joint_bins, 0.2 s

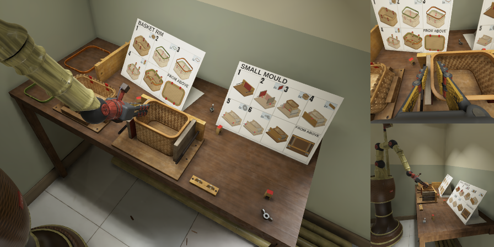R joints -4 6 66 81 -50 -31 -154, 686 154 131, 65 44 -62, 56 -83 -1, 25. Torso joints 288. Base. Camera 474 -556 869, 34 57 -75, 89 -45 6

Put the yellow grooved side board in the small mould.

128 126 126 130 126 129 130 48 128 128 128 128
